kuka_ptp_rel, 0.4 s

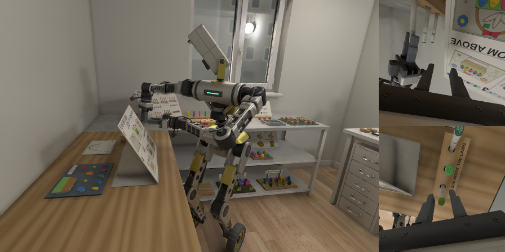R joints 107 112 -104 136 -98 91 -139, 257 -411 142, 13 -4 -99, -28 -96 0, 32. L joints 56 -3 -98 102 -33 -39 -92, 308 -285 177, 39 -92 0, 92 39 0, 34. Torso joints 356. Base. Camera 1081 583 495, -76 -58 -29, -61 79 4

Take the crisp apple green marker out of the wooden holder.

R: PTP_REL {A1 -1.64, A2 -0.09, A3 -8.80, A4 -1.00, A5 -7.05, A6 -7.67, A7 0.51}
L: PTP_REL {A1 -0.08, A2 0.01, A3 -0.01, A4 -0.06, A5 -0.10, A6 0.05, A7 0.03}
